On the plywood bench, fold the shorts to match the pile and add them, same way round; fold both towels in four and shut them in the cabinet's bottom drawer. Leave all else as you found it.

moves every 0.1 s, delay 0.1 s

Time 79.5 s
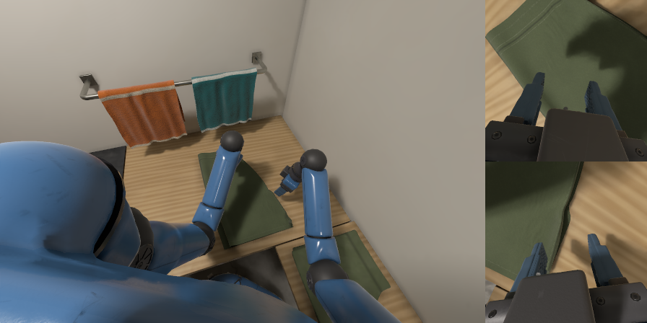C552 R537672349476596515554500584056e553644265 L482670376486594530583528451059e466651293 E525552

R490501507502484494505 L491503477496513501500
R489502506501484495500 L492503477496514501500
R489503506501484495500 L492504477496514500505
R488504506501484495500 L492506477496513500500
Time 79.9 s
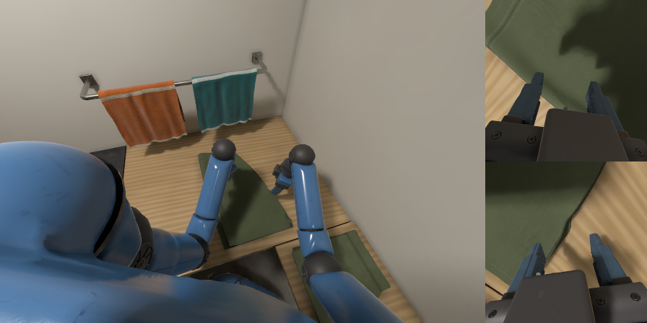C552 R533673352481597512530494595061e550641269 L478672365491596527570525433064e462654284 E525552

R488504506500484495505 L492506477496514500500
R488505505500483495500 L493506477496514500500
R488506505500483496503 L493507478496514500505
R488507505500484495500 L493508478496514500500
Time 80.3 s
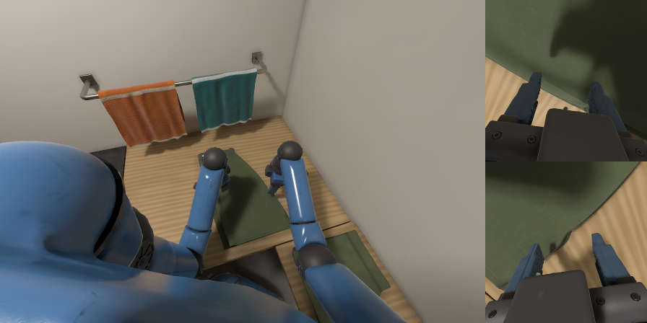C552 R527675355486599508504492600069e546638273 L475675355496597522554521418069e458655275 E525552

R488507505501484495500 L493508478496513500500
R488507505501485496500 L493508480496512501500
R489506504500487496500 L494507482496511501503
R492504503500490497500 L496505487497509500500
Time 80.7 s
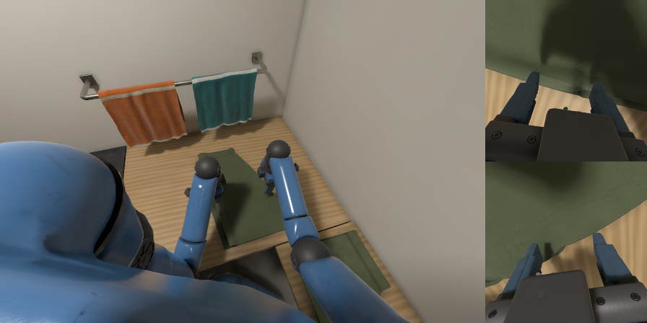C552 R522679357491599506480493598069e543635276 L471678346499599517536516408072e456656267 E525552

R495503502500493498503 L497504491498506500500
hold
hold
R500500499
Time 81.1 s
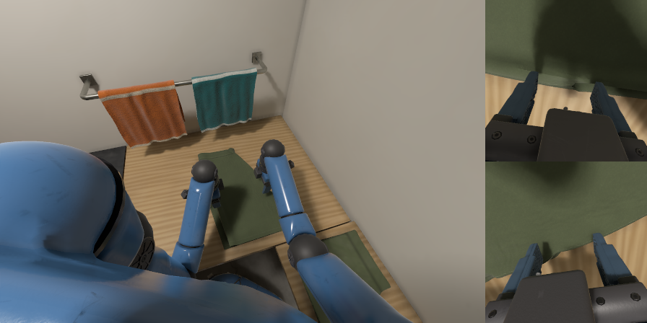C552 R520680358493600505471493595069e541633278 L470680343501599514529514405072e455656263 E525552

hold
hold
hold
R500501500 L501501500
R499502500500500499500 L503503500499500500500
